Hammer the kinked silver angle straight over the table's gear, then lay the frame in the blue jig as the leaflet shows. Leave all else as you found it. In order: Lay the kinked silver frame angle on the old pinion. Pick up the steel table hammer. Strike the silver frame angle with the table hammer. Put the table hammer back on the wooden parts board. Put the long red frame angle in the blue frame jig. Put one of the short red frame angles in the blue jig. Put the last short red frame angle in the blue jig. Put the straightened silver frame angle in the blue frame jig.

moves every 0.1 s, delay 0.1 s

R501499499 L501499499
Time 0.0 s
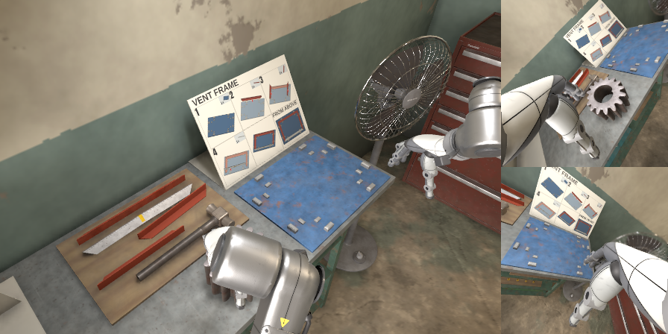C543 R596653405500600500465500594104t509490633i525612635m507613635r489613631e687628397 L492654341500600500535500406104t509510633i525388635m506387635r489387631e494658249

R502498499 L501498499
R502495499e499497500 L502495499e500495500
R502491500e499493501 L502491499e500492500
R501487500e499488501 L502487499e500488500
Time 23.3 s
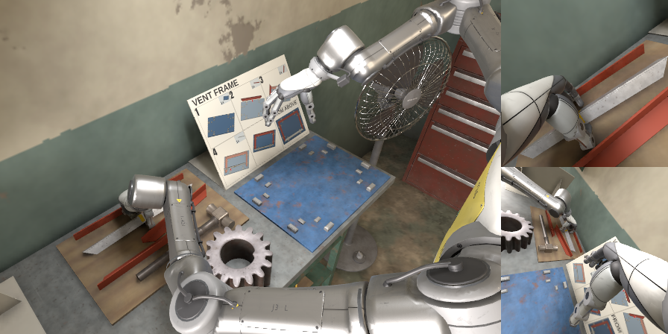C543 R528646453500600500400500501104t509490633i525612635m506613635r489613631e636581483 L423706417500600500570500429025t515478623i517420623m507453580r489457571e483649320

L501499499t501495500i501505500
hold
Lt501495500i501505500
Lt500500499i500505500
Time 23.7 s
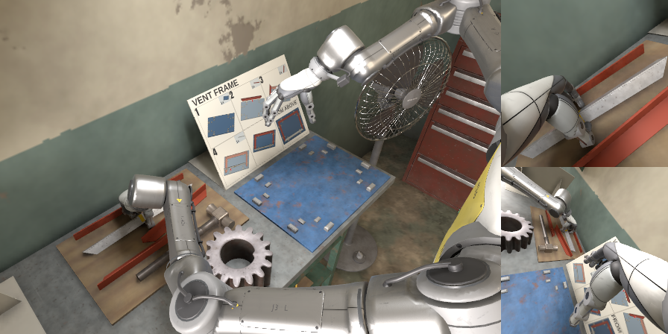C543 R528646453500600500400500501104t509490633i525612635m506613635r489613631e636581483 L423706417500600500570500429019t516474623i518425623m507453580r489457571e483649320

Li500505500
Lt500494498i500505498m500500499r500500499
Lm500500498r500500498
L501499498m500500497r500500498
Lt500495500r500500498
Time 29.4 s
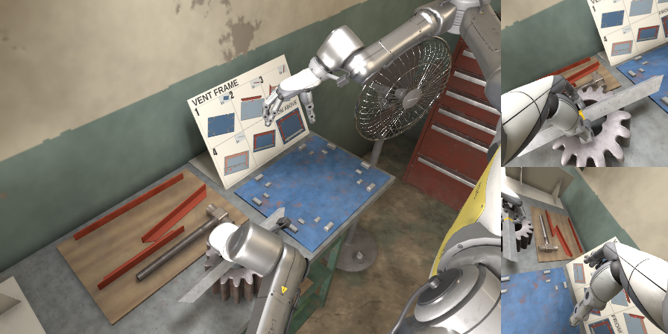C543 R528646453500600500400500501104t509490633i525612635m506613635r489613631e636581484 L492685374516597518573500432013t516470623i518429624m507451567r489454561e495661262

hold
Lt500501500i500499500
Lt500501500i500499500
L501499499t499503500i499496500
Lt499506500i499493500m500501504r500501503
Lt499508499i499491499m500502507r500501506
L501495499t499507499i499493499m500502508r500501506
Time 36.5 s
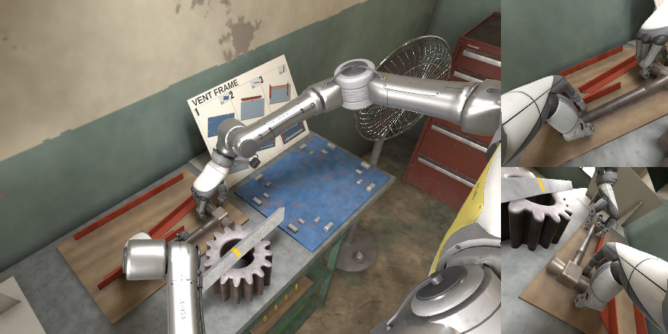C543 R473701421500600500429500430030t513519634i516583636m507547580r489543572e570620457 L442700379518597518570500429017t515473634i516426635m507453580r489456572e487654270

Rt501505500i500495500
Rt501505500i500494500 L501499500
Rt501505500i500494500
Rt501504500i500494500
Rt501504500i500494500
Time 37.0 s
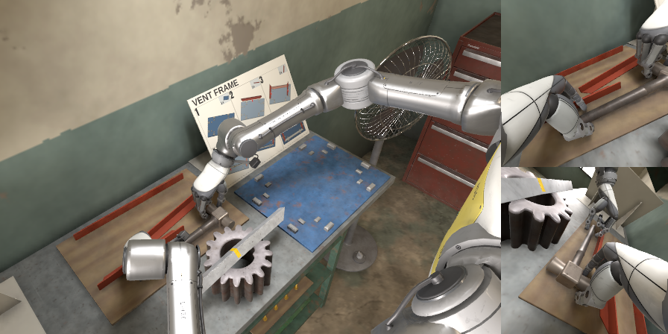C543 R473701421500600500429500430021t514525634i517576636m507547580r489543572e570620457 L442700379518597518570500429017t515473634i516426635m507453580r489456572e487654270

Rt501504500i500494500
Rt501504500i500494500
Rt500502499i500496499
Rt501518495i502481494m500500498r500500498
Rt503533488i505468486m500500496r500500497
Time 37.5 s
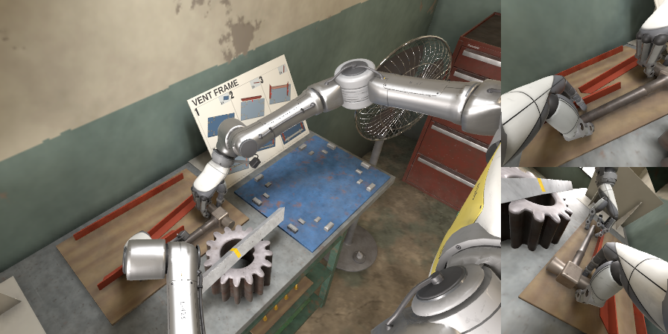C543 R473701421500600500429500430015t515527634i517571636m507547580r489543571e570620457 L442700379518597518570501429017t515473634i516426635m507453580r489456572e487654270

Rt505541482i508461480r500500497
Rt505540483m500500497r500500497
R499497503t504540483i506461480m500500497r500500497
R495496507t505540482m500500497r500500497
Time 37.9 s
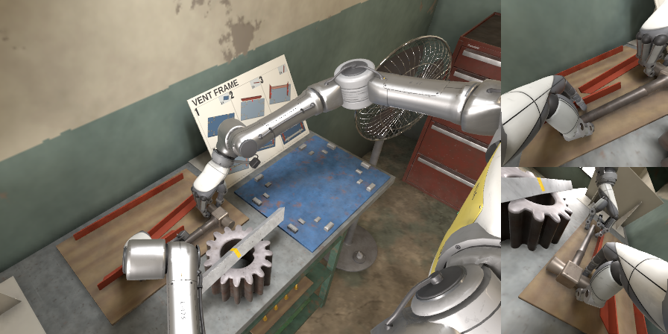C543 R473701421500600500429500430013t515529634i517570635m507547575r489543567e570621457 L442700379518597519570501429017t515473634i516426635m507453580r489456572e487654270

R492494510t505540482m500500497r500500497e492500492 L501499501
R491492510t504540482m500500497r500501497e491499491 L500499502
R496485504t504540483m500500497r500501497e494494496 L500499502
R503477497t505540483m500500497e499488503 L500499501
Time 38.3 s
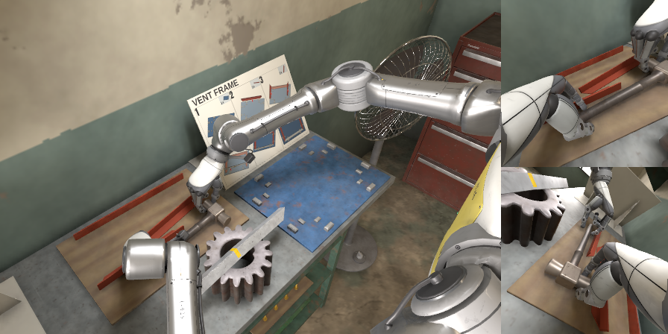C543 R469699424501600500429500430013t515530634i517570635m507547571r489544563e568620455 L441701379518597518570500429018t515473634i516425635m507453580r489456572e487654270

R509471491t505540482m500501497r500501498e504483509 L502498500
R512471486t505540482e507482510 L504497498
R515474484t504540483m500501498r500501499e506483509 L507498495
R517478482t504540483r500502499e506484508 L509499493
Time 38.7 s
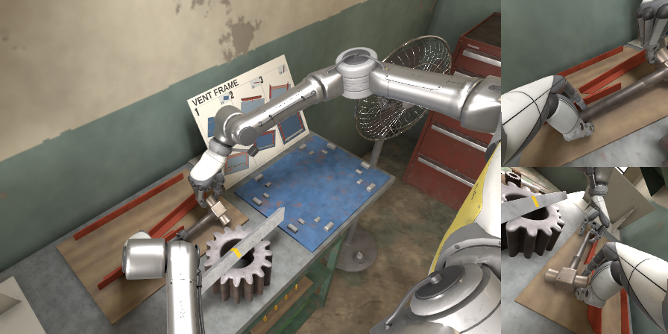C543 R473689419500600501429501430013t515530634i517570635m507548568r489545561e571611460 L442700379518597518570501429018t515473634i516425635m507453580r489456572e487654269

R519483481t504539483e505487507 L510499491
R521487480t504539483e507490507 L510499491
R520491481t504540483e507494506 L509498492
R518494483t504540483e504495504 L509499493
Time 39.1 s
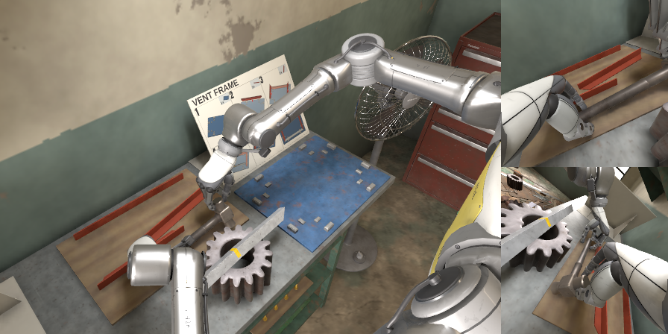C543 R481685411500600501428501430013t515530634i517570635m507548567r489547560e574606463 L446700375518597519570501429018t515473634i516425635m507453580r489456572e489654265

R514496487t504540483e502499502 L508500494
R511498491t504540483e501502501 L505499496
R507498495t504540483e500502500 L503498497
Rt504540483i508460480e500503500
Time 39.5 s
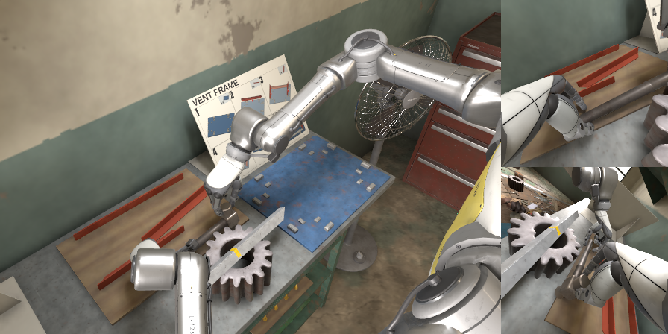C543 R484685408500600501428501430013t515530634i517570635m507548567r489547560e575605464 L447700373518597519570501429018t515473634i516425635m507453580r489456572e489654263

Rt504539483
Rt504539483 L502499501
Rt504539483 Lt500498500i500499500
Rt504539483 Lt501495500i500503500
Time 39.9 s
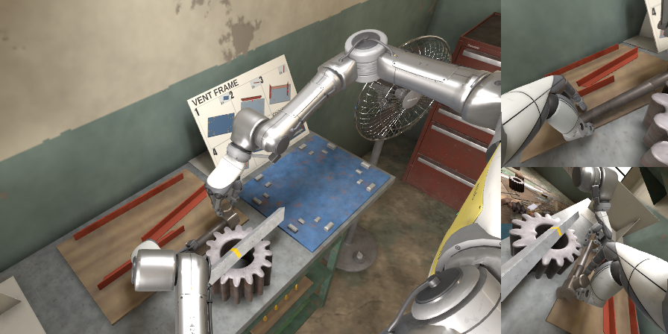C543 R484684407500600501429501430013t515530634i516570635m507548567r489547560e575605464 L448700373518597519570501429018t515473634i516425635m507453580r489456572e489655263

R502497499t504539483 Lt501494500
Rt504539483 Lt501495500i500504500
R502498499t504539483 Lt500499500i500504500
Rt504540483 Lt500501500i500504500
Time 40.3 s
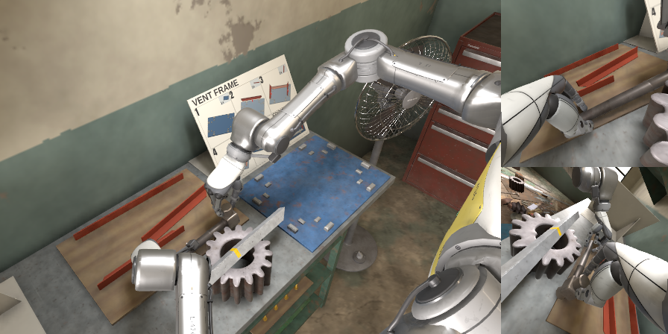C543 R484684407500600501428501430013t515530634i516570635m507548567r489547560e575605464 L448700373518597518570500429010t515468634i517429635m507453580r489456572e489655263

R502497500t504540483 Lt500502500i500504500
R502497500t503539483 Li500504500
R502498500t503539483 Li500504500
Rt503539483 Li500504500
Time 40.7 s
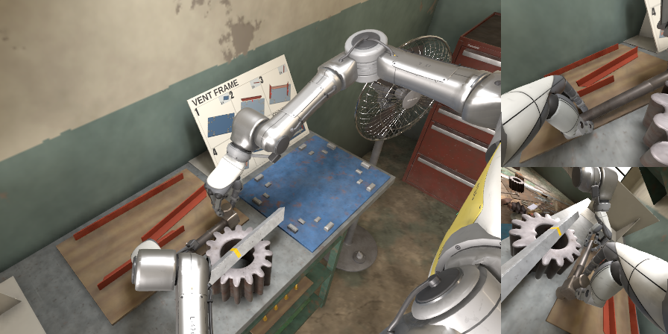C543 R484684407501600501429501430013t515530634i516570635m507548567r489547560e575605464 L448701373518597518570500429011t515470634i517433635m507453580r489456572e489655263

R502497499t503539483 Lt501488497i501509497m500500499r500500499
R502493499t503539483 L502494500t503472491i504523490m500500497r500500497
R502488500t503539483 L502488500t505460482i507535481m500500496
R502479500499500501500t503540483 L501479500t505460481i508536480r500500497
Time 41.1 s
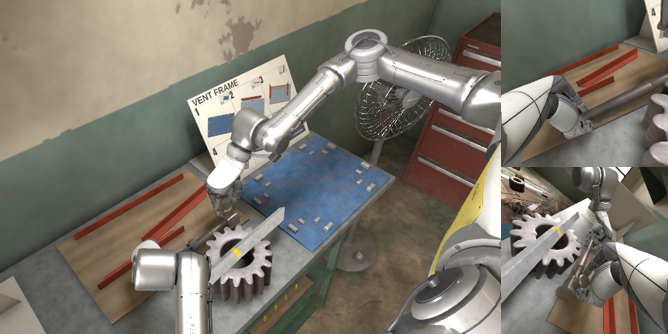C543 R485683408501600501429501430014t515529634i516570635m507548567r489547560e575604465 L448699373518597518570500429006t516467634i517436635m507453578r489456569e489654262

R503470499498500502500t503540483e503484503 L502471500t505460481i508537479m500500497r500500497
R503461500497500502500t503540483e505481504 L502458499t505461482m500500497r500500497e494490502
R503453501497500503500t503540483e508479505 L501447499t505461482m500500497r500500497e485473499
R504451500497502503500t503540483e510478506 L500446501500502500500t505461481m500500497r500499497
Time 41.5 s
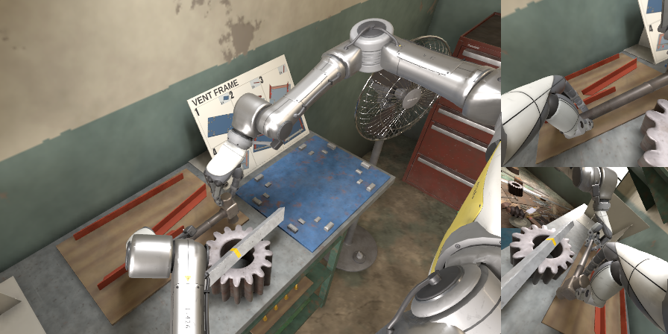C543 R485672408498600498429498430014t515529634i516570635m507548567r489547560e577599466 L448686373518597519570501429006t516466634i517436635m507453574r489456566e487650262

R504453498497504503500t503540483e509480505 L497448503500504500500t505461481m500500497r500499497
R504462494497508502500t503540483e507482503 L493459505500508500500t505461481m500500497r500499497
R505472490498513502500t503540483e504486501 L489469508500513500500t505461482m500500497
R506484486499517501500t503540483e501496500 L487482512500517500500t505461482m500500497r500499498
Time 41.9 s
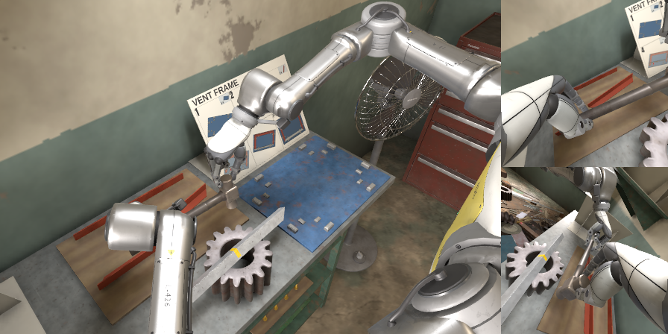C543 R486656406494600496423493437014t515529634i516570635m507548567r489547560e582589469 L445668374519597517564500423006t516466634i517436635m507453571r489455562e480637262

R506492483499520501500t503540482e498510500 L486490515500520500500t504461482m500499498
R506496481499522501500t503540482e495518499 L488496518500522500500t505461482r500499499
R507497481499523501500t502540483e492520497 L491497520500523500500t504461482
R507497481499523501500t502540483e488517493 L494497522501523500500t504461482
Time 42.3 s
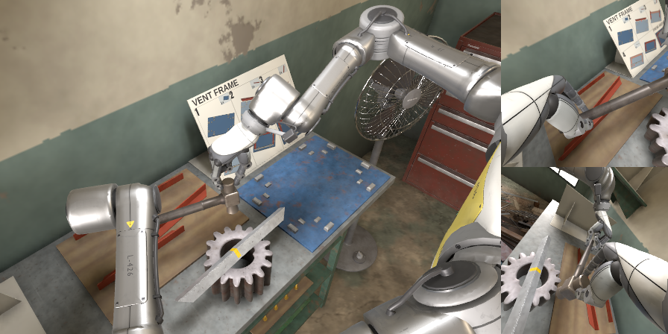C543 R487654399492600498408492462014t515529634i516570635m507548567r489547560e582592469 L439665381524597509538499408006t516466634i517436635m507452568r489454560e475630272

R506496481499523502500t502540482 L497496522501522501500t504461482
R506497480500523501500t502540482 L502497522500522501500t504461482
R506496480500522501500t502540482 L505496523500523501500t504461482
R506496480500522501500t502540482 L508498523500523500500t504461482
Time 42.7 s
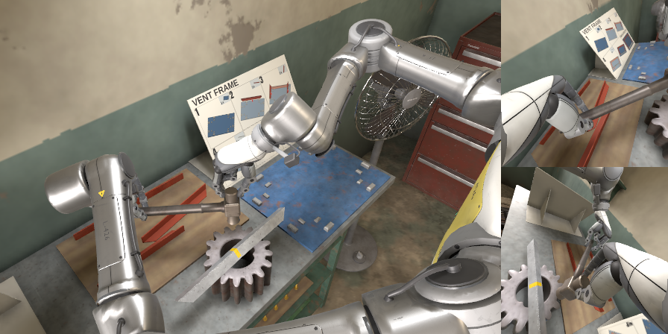C543 R489653391491600500401491495014t515529634i516570635m507548567r489547560e575598465 L437664390526597501506500400006t516466634i517436635m507452568r489454560e471628288

R506497481500523501500t502540482 L512498523500523500500t504461482
R506497481500523500500t502540482e472502474 L516497523500522501500t504461482
R506497481500523500500t502540482e472501471 L519497522500522501500t504461482
R506496481501523501500t502540482e473501469 L522498520500523501500t504461482
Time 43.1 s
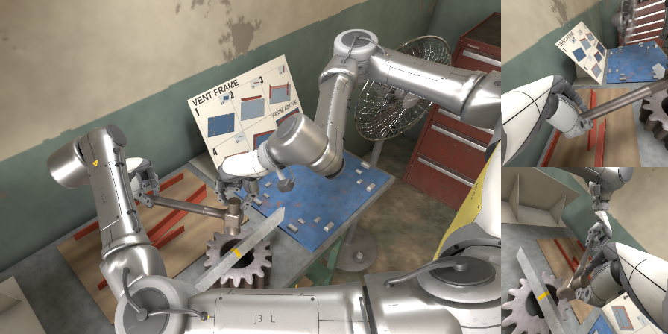C543 R491654383491600502406491531014t515529634i516570635m507548567r489547560e563601453 L442664400525597492469500405006t516466634i517436635m507452568r489454560e471625311

R506496481501523501500t502540482e473502466 L525498518500523500500t504461482
R506498482501521500500t502540482i508460479e476496468 L526498515499521500500t504461482
R506499484501519501500t502540482 L526498513499519500500t504461482
R506503487503515502500t502540482e483487474 L521500509500514500500t504461482
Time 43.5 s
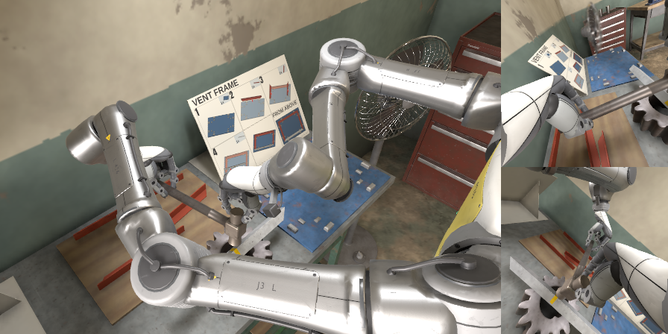C543 R493654375491599505420490558014t515529634i516570635m507548567r489547560e553601440 L452664407521597485441500419006t516466634i517436635m507452568r489454560e474622325

R505505491503510503500t502540482e488485479 L515499506500509500500t504461482e506495514
R505508494504505504500t502540483e492487484 L510500502500505500500t504461482e504499512
R505511497504502505500t501539483e495489489 L506502500t504461482
R503506499503500504500t501540482e497488493 Lt504461482
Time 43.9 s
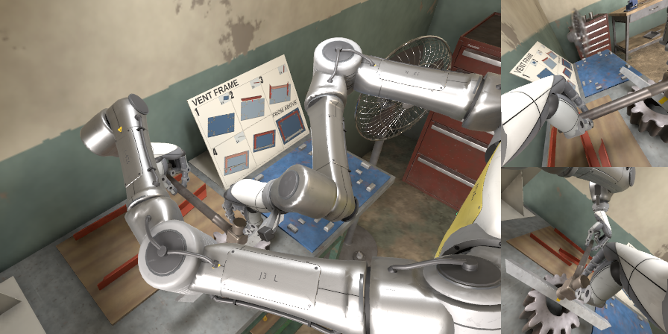C543 R494658373488599511426484566014t515529634i517570635m507548567r489547560e549597433 L456664409519597483434500425006t516466634i517436635m507452568r489454560e475622328

R503501500t501540482e499493497 Lt504461482
Rt501540483 Lt504461482
Rt501540483 Lt504461482
R501502500t501535486i507463482 Lt504461482i508538479
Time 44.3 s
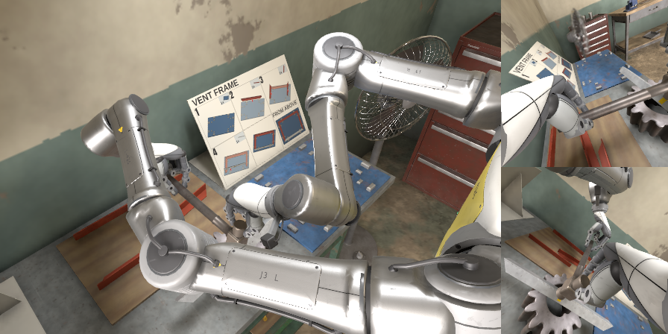C543 R494659373486598513427481565013t515530634i517570635m507548567r489547560e548593431 L456665409519597483434500425006t516466634i517436635m507452568r489454560e475622328

R501501500t500517495i503482494e500499499 Lt504461482
Rt500499500i500501500e500493499 Lt504461482
Re500490498 Lt504461482
R502501501e500490498 Lt504461482
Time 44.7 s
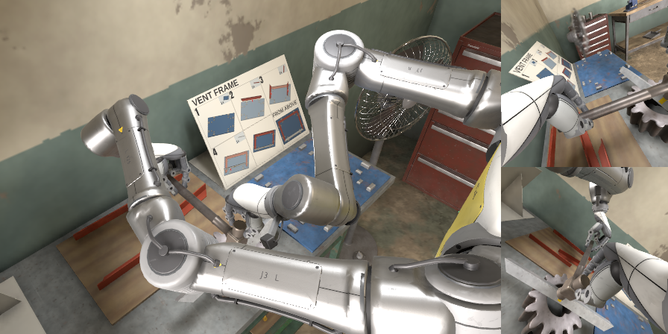C543 R494659372486598512427481565016t515528634i516572636m507548567r489547560e548592430 L456665409519597483434500425006t516466634i517436635m507452568r489454560e475622328

R502500501t500500499i500500499e500494498 Lt504461482
R502498501t500499500i500501500 Lt504461482
R502498500504488499500t499495500i500505500m500499502r500499502 Lt504461482
R502499499510472497500t499493500i500508500m500499506r500498505 Lt504461482
